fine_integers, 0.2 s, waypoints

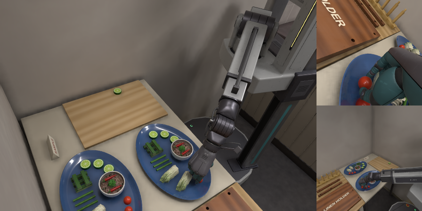R 446 492 36, -2 -2 -100, 78 63 -3, 5, tips 15 30 122, 15 68 123, 7 33 76, -8 29 69, -17 30 61. Base. Camera 804 892 879, -25 -67 -70, -96 26 9
44581,49229,3585,-13456,-28240,441,507,1497,3028,12191,1500,6759,12269,681,3311,7627,-790,2947,6913,-1677,3041,6119,0,0,0

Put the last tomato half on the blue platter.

44723,49144,2451,-13456,-28240,441,394,1597,3028,12191,1500,6859,12269,671,3271,7672,-818,2923,6803,-1677,3041,6019,-9,-1,1
